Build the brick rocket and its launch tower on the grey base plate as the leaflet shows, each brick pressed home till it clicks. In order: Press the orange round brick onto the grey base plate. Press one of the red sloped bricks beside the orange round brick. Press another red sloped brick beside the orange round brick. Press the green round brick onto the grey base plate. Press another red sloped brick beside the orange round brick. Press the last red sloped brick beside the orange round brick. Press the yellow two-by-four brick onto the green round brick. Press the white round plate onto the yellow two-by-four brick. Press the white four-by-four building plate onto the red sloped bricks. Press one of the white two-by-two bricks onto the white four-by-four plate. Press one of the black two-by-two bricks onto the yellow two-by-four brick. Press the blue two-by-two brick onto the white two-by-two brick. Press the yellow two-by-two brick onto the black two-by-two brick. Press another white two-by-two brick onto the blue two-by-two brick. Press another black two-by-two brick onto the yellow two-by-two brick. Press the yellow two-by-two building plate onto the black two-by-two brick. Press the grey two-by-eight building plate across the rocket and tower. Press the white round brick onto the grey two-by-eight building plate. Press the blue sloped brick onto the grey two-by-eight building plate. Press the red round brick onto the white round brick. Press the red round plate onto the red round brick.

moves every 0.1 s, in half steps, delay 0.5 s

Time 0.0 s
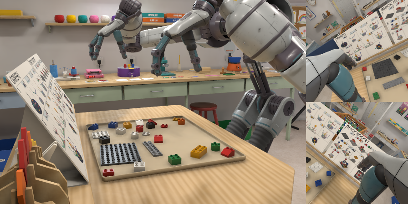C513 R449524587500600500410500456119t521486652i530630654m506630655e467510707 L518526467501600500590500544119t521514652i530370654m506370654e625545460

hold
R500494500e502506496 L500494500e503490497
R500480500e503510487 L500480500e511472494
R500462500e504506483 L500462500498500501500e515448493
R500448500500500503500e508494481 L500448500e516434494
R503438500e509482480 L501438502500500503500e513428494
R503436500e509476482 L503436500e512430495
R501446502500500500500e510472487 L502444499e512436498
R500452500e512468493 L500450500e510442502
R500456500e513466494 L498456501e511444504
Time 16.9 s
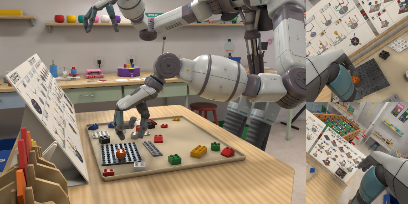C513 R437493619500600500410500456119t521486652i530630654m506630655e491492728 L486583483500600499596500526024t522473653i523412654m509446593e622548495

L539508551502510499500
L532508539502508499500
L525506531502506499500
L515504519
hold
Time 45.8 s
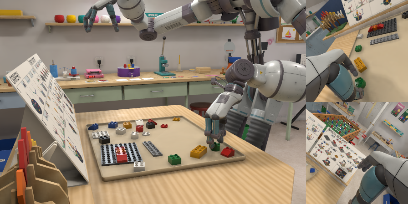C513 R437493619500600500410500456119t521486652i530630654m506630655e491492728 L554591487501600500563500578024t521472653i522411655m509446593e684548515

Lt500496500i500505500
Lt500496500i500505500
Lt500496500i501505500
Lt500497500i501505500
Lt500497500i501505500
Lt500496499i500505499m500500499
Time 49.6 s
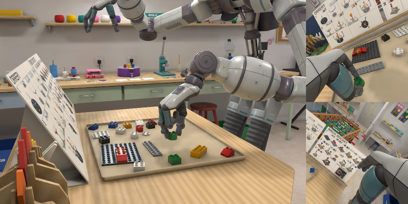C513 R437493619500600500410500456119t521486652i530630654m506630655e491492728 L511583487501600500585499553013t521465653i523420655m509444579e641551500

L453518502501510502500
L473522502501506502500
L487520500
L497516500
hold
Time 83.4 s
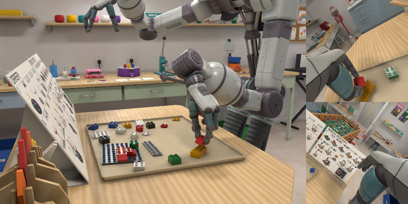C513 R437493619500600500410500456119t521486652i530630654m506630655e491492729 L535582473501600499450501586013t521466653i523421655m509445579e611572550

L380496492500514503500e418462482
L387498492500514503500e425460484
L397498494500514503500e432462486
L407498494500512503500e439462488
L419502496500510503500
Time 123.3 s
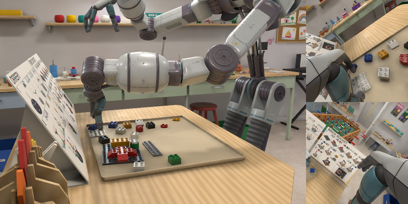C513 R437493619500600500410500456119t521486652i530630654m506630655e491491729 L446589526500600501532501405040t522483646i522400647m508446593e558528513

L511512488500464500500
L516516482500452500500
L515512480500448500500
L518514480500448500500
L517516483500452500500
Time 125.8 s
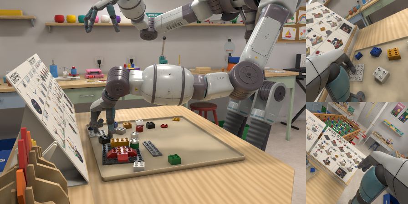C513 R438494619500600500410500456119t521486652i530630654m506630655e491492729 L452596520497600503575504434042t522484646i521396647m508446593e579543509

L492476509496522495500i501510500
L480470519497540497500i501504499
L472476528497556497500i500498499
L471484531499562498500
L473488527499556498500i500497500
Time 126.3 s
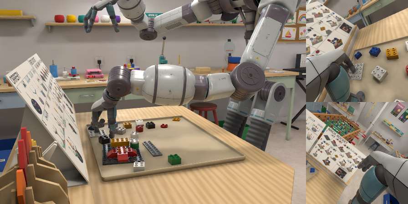C513 R437494619500600500410500456119t521486652i530630654m506630655e491492729 L453596520499600502575502433041t522483646i521398648m508446593e579543509

L486492517499536498500i500498500
hold
hold
hold
hold
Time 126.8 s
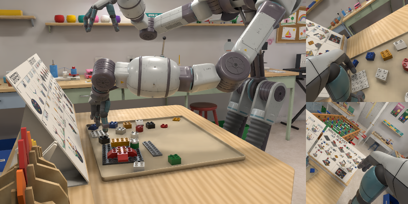C513 R437493619500600500410500456119t521486652i530630654m506630655e491491729 L447590526500600501542501409039t522483646i522402647m508446593e561531512

L497512503502496499500
L498524504502492499500
L500536503
L501536502500496500500
L500530500
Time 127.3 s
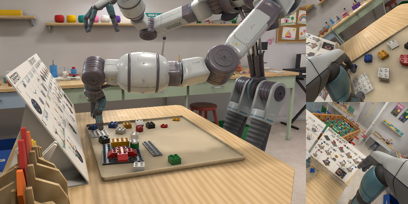C513 R437493619500600500410500456119t521486652i530630654m506630655e491491729 L446589527500600500532500405040t522483646i522400647m508446593e558529513

L500522500
L500514500
L501508502
hold
Lt500499497i500502497
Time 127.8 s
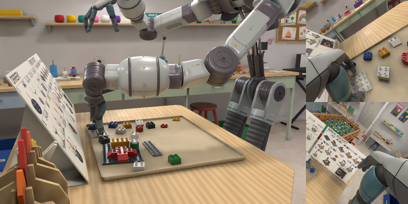C513 R437493619500600500410500456119t521486652i530630654m506630655e491491729 L446596528501600501536501407040t522483646i522400647m508446593e558530515

L500510500t500496499i500504500
L500510500t501488498i501512498m500500497
Lt502479496i503520495m500501496
Lt502480495i503519494m500500496
Lt502486497i502513497m500500496
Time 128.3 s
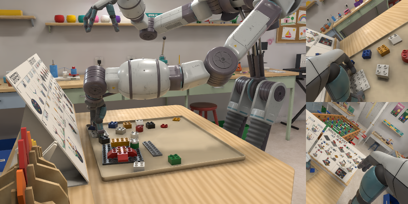C513 R437493619500600500410500456119t521486652i530630654m506630655e491492729 L446597527501600501536500407040t522483646i522400647m508446593e558531516

Li502513497m500500496
L503508500t501485496i502514496m500500496
Lm500500496
L502506499t501483495i502515495
Lt502483495i503516495m500499497
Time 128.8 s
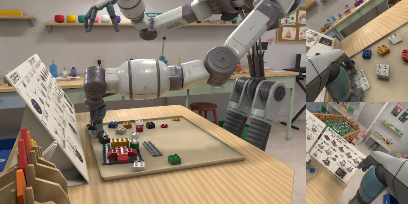C513 R437493619500600500410500456119t521486652i530630654m506630655e491492729 L446598528501600501536501407029t522477643i523408645m508446588e558530516

hold
Lt502482495i503518494m500499498
hold
Lt502480494i503519493
hold
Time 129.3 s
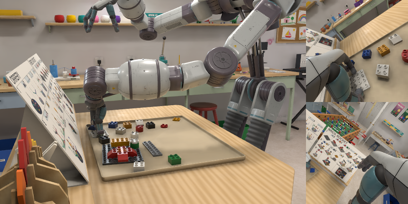C513 R437493619500600500410500456119t521486652i530630654m506630655e491492729 L446598527501600501536501407030t522477643i523407644m508446582e558531516

hold
L501492502i503520493m500500499
L502478499500498500500
L505464488500490500500
L513460471500480500500
L525464451500466500500
L534468434501456502500
L541476420501446502500
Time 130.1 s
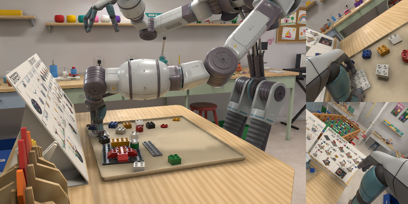C513 R437493619500600500410500456119t521486652i530630654m506630655e491492729 L446596527501600501536501407031t524477642i524407644m509445579e558531515

L544484412500440500500
L547490409500436500500
L546494408500434500500
L546498408500436500500
L544498409500436500500
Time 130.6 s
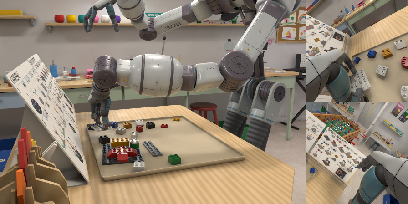C513 R437493619500600500410500456119t521486652i530630654m506630655e491492729 L452587514500600501563500423031t524477642i524407644m509445579e574536505

L544498412500440500500
L542500419500444500500
L538502427498450501500
L533506436497456500500
L526510450499464498500
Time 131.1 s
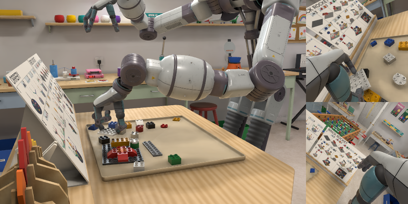C513 R437493619500600500410500456119t521486652i530630654m506630655e491492729 L464585491501600501595500469031t524477642i524407644m509445579e595542497

L521516462499472498500
L512520477500482500500
L507522489
L502514496497498500500
hold
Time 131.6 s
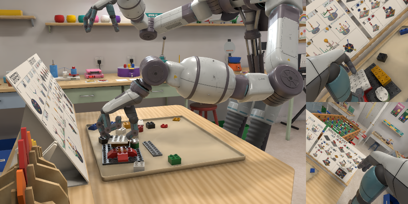C513 R437493619500600500410500456119t521486652i530630654m506630655e491492729 L473585474500600501599500510031t524477642i524407644m509445579e607545496

hold
hold
hold
hold
L500498500
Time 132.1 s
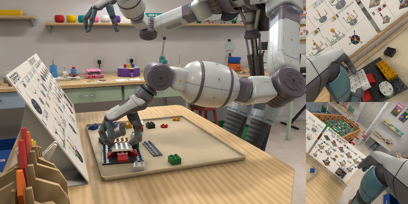C513 R437493619500600500410500456119t521486652i530630654m506630655e491492729 L475588470500600500598500519031t524477642i524407644m509445579e609547497

Lt500479493
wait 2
L500502500503498500500
L503504500506498501500
L503506500
L500508500
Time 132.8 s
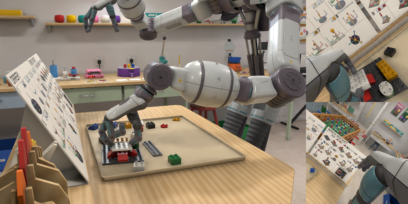C513 R437493619500600500410500456119t521486652i530630654m506630655e491492729 L475588470500600500598500518031t523477642i524407644m509445579e609547497

L500506500
L500504500
L500502500
L500504500
hold
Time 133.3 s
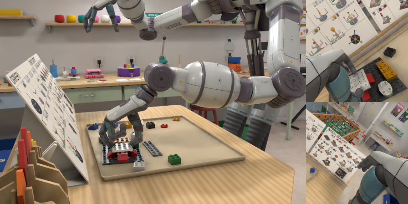C513 R437493619500600500410500456119t521486652i530630654m506630655e491492729 L475589470500600503598500519031t523477642i524407644m509445579e609547498

L500506500
L500510500
L500512500
hold
hold
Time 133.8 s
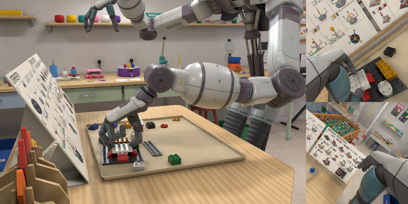C513 R437493619500600500410500456119t521486652i530630654m506630655e491492729 L475590470500600503598500519031t523477642i524407644m509445579e609547498

hold
hold
L501516502
L501522502t502479495
L501526502
L500532500
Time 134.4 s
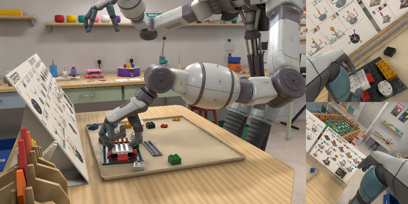C513 R437494619500600500410500456119t521486652i530630654m506630655e491492729 L475590470500600502598500519031t523477641i524407643m509445579e609547498

L500536500
L501540502
L501544502
L501544502
L501550502
L501554502
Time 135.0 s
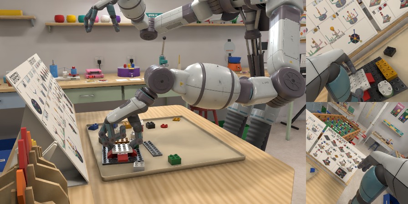C513 R438493620500600500410500456119t521486652i530630654m506630655e491492729 L475590470499600502598500519032t523478641i524407642m509445579e609547498

hold
L501554502
Lt502480497i502518496
Lt501484499i501514498
Lt501487500i501511499m500500501
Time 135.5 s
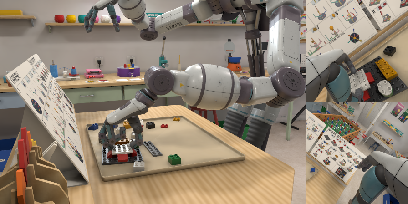C513 R438493620500600500410500456119t521486652i530630654m506630655e491492729 L475591470499600502598501520032t523479640i524407642m509445579e609548499

L501538502502500499500t501490500i501507500m500500502
L503514500t501494501i500504501m500500504
L503500500500500500500t500497501i500502501m500500501
L500496500t500501500i500501500m500500498
L500494500t500502500i500501500
L500492500t499502501i500499501
L501494502t499503503i499498503m500500501
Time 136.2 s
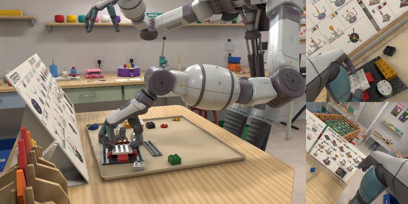C513 R438494620500600500410500456119t521486652i530630654m506630655e491492729 L475591471499600503598500520032t522478640i523406642m508445581e609548498

Lt499505508i499497506m500501506
L502500499i499495506m500501509
L502492499i499495504m500501509
L502482499m500500506
L501476502m500500504
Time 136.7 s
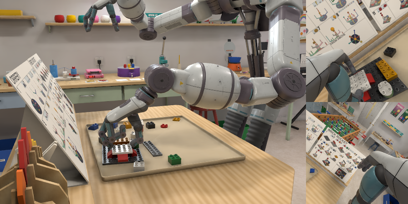C513 R437493619500600500410500456119t521486652i530630654m506630655e491491729 L475589470499600502598501520035t522481642i523405643m509445580e610548498

L501480502t500501500
L501490502
hold
hold
hold
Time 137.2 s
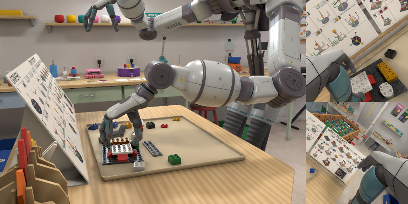C513 R437493619500600500410500456119t521486652i530630654m506630655e491491729 L475585470499600502598501520041t521484649i522399650m509446592e610547497

hold
hold
hold
L502506499
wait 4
Lt501503501i500496502
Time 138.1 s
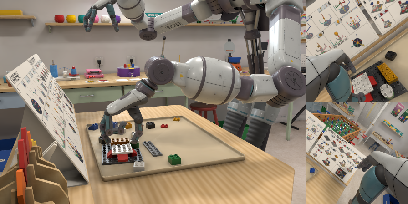C513 R437493619500600500410500456119t521486652i530630654m506630655e491491729 L475584470499600502598501520042t521485649i522399650m508446592e609546497

Lt501512504i500488504
Lt500520504i500482504
Lt500521502i500479501
Lt502515499
Lt500508499i501493499
hold
Li500499500
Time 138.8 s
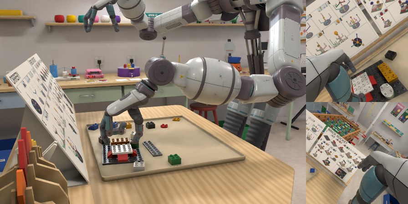C513 R437493619500600500410500456119t521486652i530630654m506630655e491491729 L475584470499600502598501520056t522494652i521389653m508446593e610546497

Lt499500500
L502500499t499492501i499504501
L505498496t500488501i500508501
L508494491t500487501i500510501
L508494491500502500500t500489500i500510500
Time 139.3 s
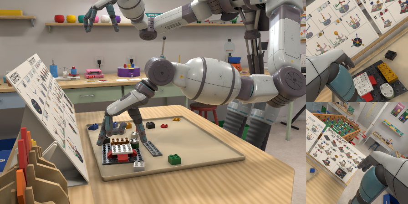C513 R437493619500600500410500456119t521486652i530630654m506630655e491491729 L475584470499600502598501520084t522514652i522372653m508446593e610546497

L508494488t500490500i500510500
L508496488502502499500t500490500i500510500
L512494483500502500500t500489500i500510500
L512494480499504498500t500489500i500510500
L515496477499504498500t500490500i500510500
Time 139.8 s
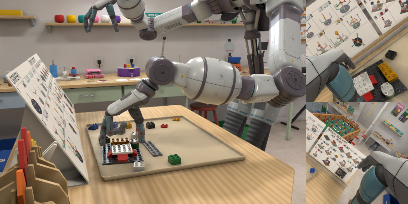C513 R437493619500600500410500456119t521486652i530630654m506630655e491491729 L476583469499600502598501519066t522500653i522382654m508446593e611546496

L515496477500504500500t500491500i500510500
L517502476500504500500t500491500i501511500
L517506473500504500500t500499500i500503500
L517510470499504498500t500489498i501512498m500500497
L520510471500504500500t499500500i500502500m500499500
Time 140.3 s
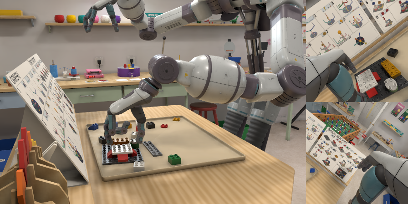C513 R437493619500600500410500456119t521486652i530630654m506630655e491492729 L479582465500600502599500517041t522484653i522398654m508446593e612544493

L517510473500504500500t500499500i500501500
L517510476500504500500t501493499i501507499m500499500
L515510477499504498500t500500501i500499500m500500501
L515508477499504498500t500495500i500503500m500501500
L513508479500504500500t499504500i499496501m500500501
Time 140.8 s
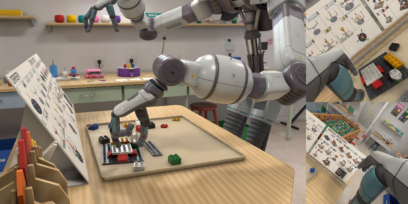C513 R437493619500600500410500456119t521486652i530630654m506630655e491492729 L483583459500600501599500513022t522472653i522413654m509446591e616542490

L512508480500504500500t500503500
L512508483
L510506484500502500500
L509506485
L509506485497502500500
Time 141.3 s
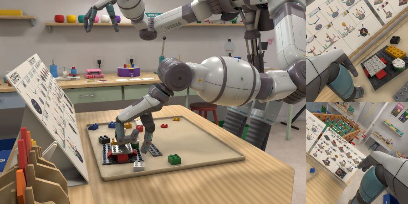C513 R437493619500600500410500456119t521486652i530630654m506630655e491492729 L487585452500600501600500510019t522469653i523414654m509446592e618540488

L507504489
L503502495500502500500
hold
hold
hold
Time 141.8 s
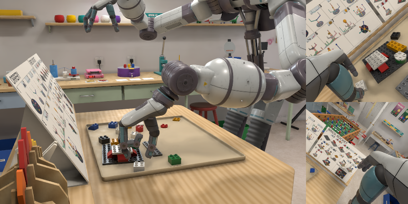C513 R437493619500600500410500456119t521486652i530630654m506630655e491492729 L490586448500600501600500508024t521473653i522412654m509445593e619540487

hold
hold
L500498500
hold
hold
hold
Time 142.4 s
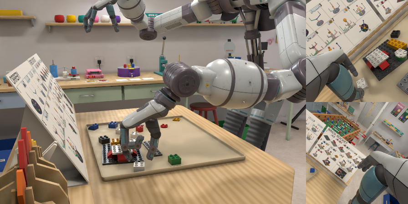C513 R437493619500600500410500456119t521486652i530630654m506630655e491492729 L491587447500600500600500506024t521473653i522412654m509445593e620539487

L499510498
L499518498
L500524500
L500524500
L500522500
L500516500
L500508500
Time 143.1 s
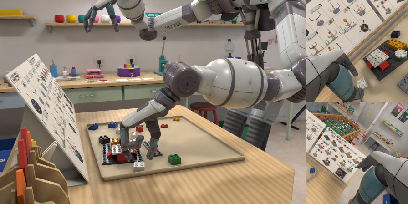C513 R437493619500600500410500456119t521486652i530630654m506630655e491492729 L490588447500600500600500507024t521473653i522412654m509445593e619540487

hold
hold
Lt500498500i500501500
Lt500495500i501504500
Lt500495500
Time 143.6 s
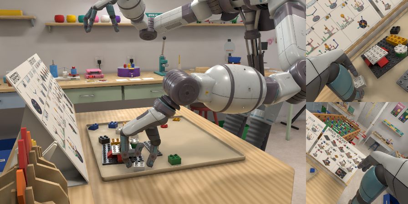C513 R437493619500600500410500456119t521486652i530630654m506630655e491492729 L490593447500600500600500507024t521473653i522412654m509445593e619541488

Lt500495500i500504500
Lt500496500i500504500
Lt500496500i500504500
Lt500497499
Lt501488497i502511497m500500497
Lt502480494i503520494m500501496
